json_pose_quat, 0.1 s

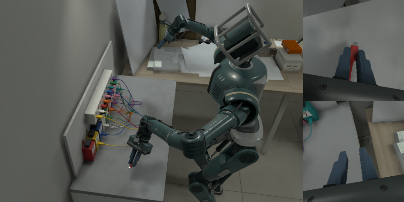R 461 -409 260, 57 -1 -82, 0 -100 1, 22. L 496 376 76, 29 50 -82, 86 -50 0, 12. Base. Camera 318 1189 1175, 9 -75 -65, -99 -13 2
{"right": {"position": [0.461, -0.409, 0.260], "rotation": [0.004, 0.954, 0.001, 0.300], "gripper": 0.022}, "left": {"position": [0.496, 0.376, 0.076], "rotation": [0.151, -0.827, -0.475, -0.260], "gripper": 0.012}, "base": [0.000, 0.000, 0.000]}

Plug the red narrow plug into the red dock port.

{"left": {"position": [0.517, 0.366, 0.078], "rotation": [0.130, -0.862, -0.408, -0.271], "gripper": 0.000}}
